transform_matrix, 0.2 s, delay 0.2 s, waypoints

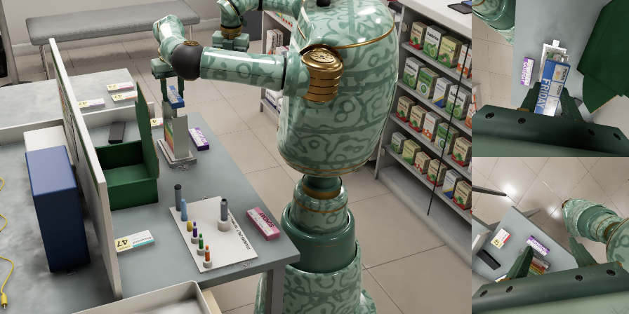R 322 -193 231, 1 0 -100, -99 11 -1, 70. L 476 -20 211, 0 0 -100, 87 49 0, 39. Base. Camera 81 1521 1023, 11 -83 -55, -99 -13 1
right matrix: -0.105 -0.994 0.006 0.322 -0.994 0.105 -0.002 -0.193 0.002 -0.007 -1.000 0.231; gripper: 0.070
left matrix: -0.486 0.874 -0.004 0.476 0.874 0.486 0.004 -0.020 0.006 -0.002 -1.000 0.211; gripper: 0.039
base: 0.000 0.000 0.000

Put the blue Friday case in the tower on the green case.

right matrix: -0.090 -0.996 0.006 0.323 -0.996 0.090 -0.004 -0.193 0.003 -0.006 -1.000 0.231
left matrix: -0.490 0.872 -0.002 0.474 0.872 0.490 0.005 -0.018 0.006 0.000 -1.000 0.205; gripper: 0.000
